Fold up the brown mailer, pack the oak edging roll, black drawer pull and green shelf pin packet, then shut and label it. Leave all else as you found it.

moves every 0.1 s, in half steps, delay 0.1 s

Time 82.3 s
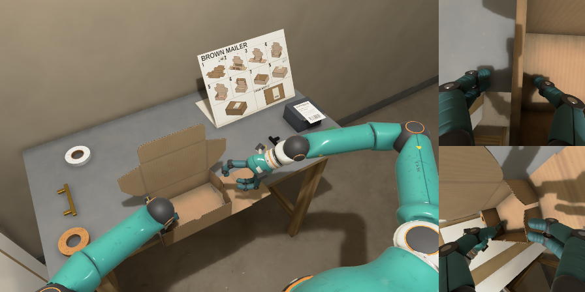C548 R516705401427569500569572503048t500467630i512532631m488532631e632652397 L452724370477593530586505551071t500544645i512457645m488455646e429652290

R611550527499494476500 L502490512488500504500
R607550527499494478500 L502494508484498502500
R595556523497494480500 L502496506482498501500
R569568518498496486500e520504489 L504496506482498499500
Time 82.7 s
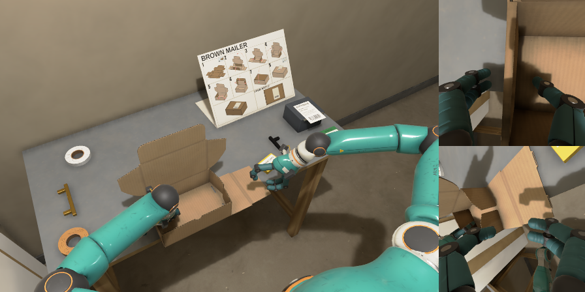C548 R539717406440580496579561506048t500467630i512532631m488532631e645651392 L452722372475595519585512551069t500544644i512457645m488457645e432651297

R534574511500498492500 L504500504482498499500
R502572506 L502504502484498498500
R478558499500500498500 L502508504488498498500
R462536491500500498500 L502522502
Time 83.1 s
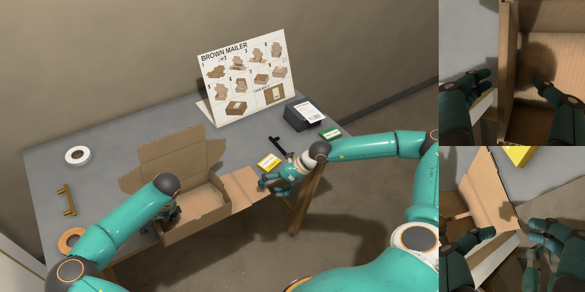C548 R541732407443582495581558506048t500467630i512532631m488532631e643656393 L453723372476597507585517550069t500544644i512457645m488457645e435652302

R456512487 L500526500498500500500
R460502487 L500522498
R472500493 L498520498t500501500
L498520498
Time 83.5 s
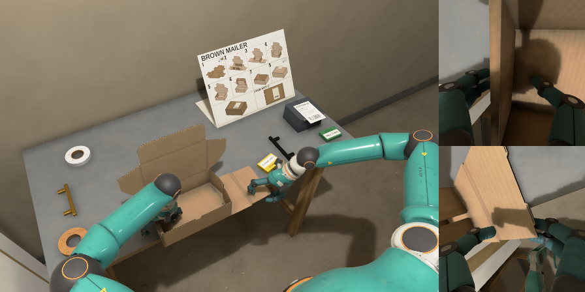C548 R534733405443582495582557507048t500467630i512532631m488532631e637658396 L453725373477597508585516550068t500542644i512457645m488457645e435653303

Lt500503501
Lt500504501
Lt500505501
R498500500 Lt500506502
hold
Lt500506502
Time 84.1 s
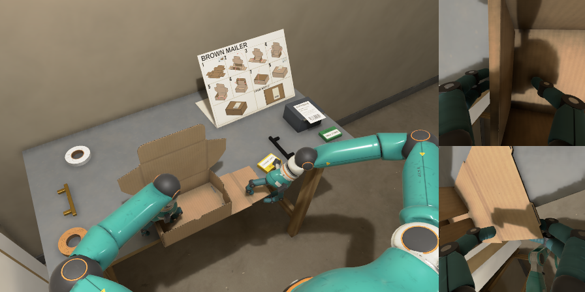C548 R533733405443582496582557506048t500467630i512532631m488532631e636659396 L453725373478597508585515550067t500542644i512457645m488457645e435654302

L496522498t500507502
L496524498
Lt500508502
hold
Lt500509501
hold
